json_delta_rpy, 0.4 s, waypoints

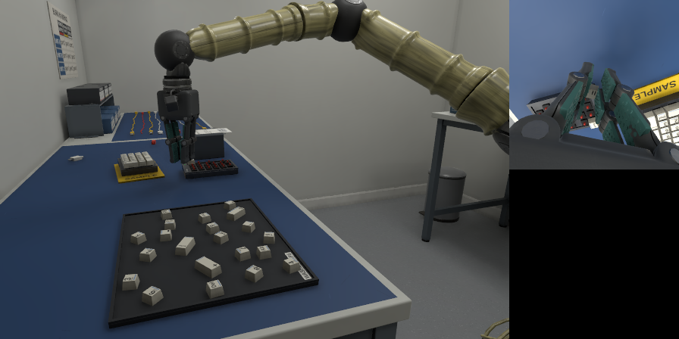R 846 -270 934, 0 0 -100, 97 -26 0, 14. Camera 652 521 1129, 3 -96 -28, -100 -3 -1

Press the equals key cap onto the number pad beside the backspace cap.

{"arm": {"position": {"x": -8.1, "y": -62.3, "z": -11.1}, "rotation": {"roll": -0.3, "pitch": 0.2, "yaw": 29.7}, "grip": 0.00}}
